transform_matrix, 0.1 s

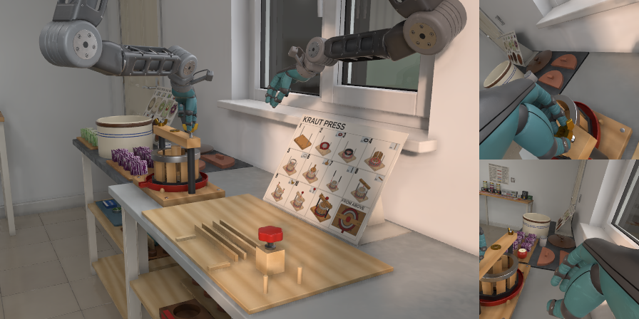R 399 -67 312, -3 45 -89, 87 45 20, 20, tips 15 29 124, 23 64 125, 6 64 126, -10 40 66. L 346 179 237, -1 1 -100, -98 -19 1, 14, tips 15 -33 124, 24 -62 125, 6 -60 125, -10 -43 56. Base. Camera -1045 -234 466, 96 18 -22, 18 -98 0
right matrix: -0.489 0.872 -0.027 0.399 0.773 0.447 0.450 -0.067 0.405 0.199 -0.893 0.312; gripper: 0.020; thumb: 0.015 0.029 0.124; index: 0.023 0.064 0.125; middle: 0.006 0.064 0.126; ring: -0.010 0.040 0.066
left matrix: 0.195 -0.981 -0.008 0.346 -0.981 -0.195 0.013 0.179 -0.014 0.006 -1.000 0.237; gripper: 0.014; thumb: 0.015 -0.033 0.124; index: 0.024 -0.062 0.125; middle: 0.006 -0.060 0.125; ring: -0.010 -0.043 0.056
base: 0.000 0.000 0.000

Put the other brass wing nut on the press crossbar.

right matrix: -0.489 0.872 -0.027 0.399 0.773 0.447 0.450 -0.067 0.405 0.199 -0.892 0.312; index: 0.024 0.063 0.125; middle: 0.006 0.065 0.126
left matrix: 0.194 -0.981 -0.008 0.347 -0.981 -0.194 0.013 0.178 -0.014 0.005 -1.000 0.232; gripper: 0.001; thumb: 0.016 -0.043 0.121; index: 0.023 -0.056 0.123; middle: 0.006 -0.056 0.123
